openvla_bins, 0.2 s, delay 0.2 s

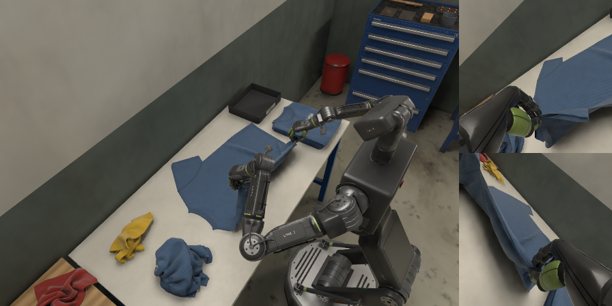R 347 -66 1653, -12 66 74, -98 -21 3, 3, tips 16 41 122, 21 58 124, 4 60 125, -12 56 122, -28 58 109. L 47 128 1330, 5 68 73, 89 31 -35, 0, tips 15 -42 123, 21 -55 125, 4 -54 125, -12 -51 122, -28 -53 110. Base. Camera 1294, -6 -68 -73

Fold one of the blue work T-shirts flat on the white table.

122 115 120 128 135 131 0 128 128 128 128 128 128 128 128 128 128 128 128 128 128 128 120 117 122 128 129 129 0 128 128 128 128 128 128 128 128 128 128 128 128 128 128 128 128 128 128
